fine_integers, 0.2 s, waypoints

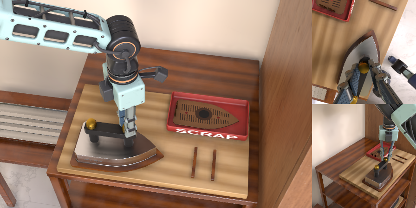R 511 -126 910, 0 0 -100, -64 -77 0, 24. Base. Camera -1 -439 1751, 56 26 -79, 43 -90 1
51057,-12551,91017,-29534,10632,7,2384,0,0,0

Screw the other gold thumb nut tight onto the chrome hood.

51064,-12545,90827,-29546,10620,-10,3884,5,-4,-1
